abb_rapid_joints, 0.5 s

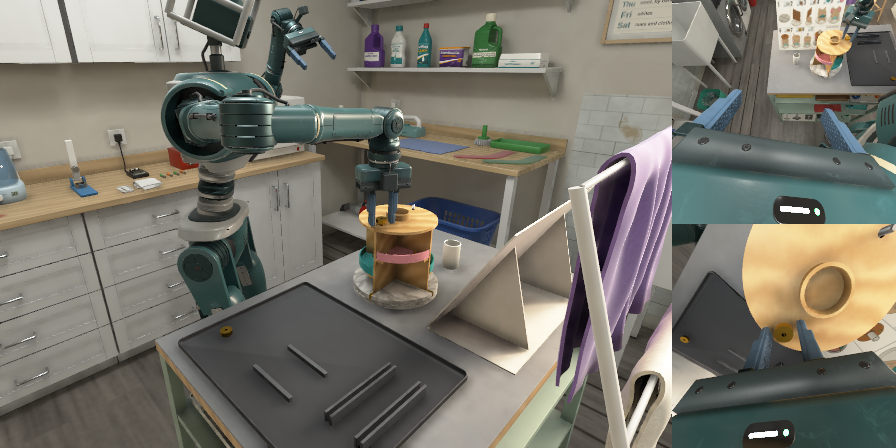R joints 101 60 -103 104 -85 85 -63, 451 -296 208, 0 0 -100, 96 28 0, 35. L joints 50 89 20 125 -53 92 -3, 276 283 538, 61 -48 -63, -75 -61 -26, 110. Torso joints 497. Base. Camera 382 -1131 532, -4 93 -37, 100 3 -1
T_ROB_R: MoveAbsJ [101.1,59.9,-103.5,104.0,-85.4,84.7,-62.7], vmax, fine, tool0;
T_ROB_R: g_MoveTo 35.1;
T_ROB_L: MoveAbsJ [49.6,88.9,19.8,125.5,-53.4,92.1,-2.9], vmax, fine, tool0;
T_ROB_L: g_MoveTo 110.0;
Set_torso [497.2];
Set_base [0.0,0.0,0.0];

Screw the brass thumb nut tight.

T_ROB_R: MoveAbsJ [100.1,60.1,-102.2,104.1,-85.8,85.1,-125.3], vmax, fine, tool0;
T_ROB_L: MoveAbsJ [49.6,89.0,19.8,125.4,-53.3,92.1,-3.0], vmax, fine, tool0;
Set_base [-0.2,-0.2,0.0];
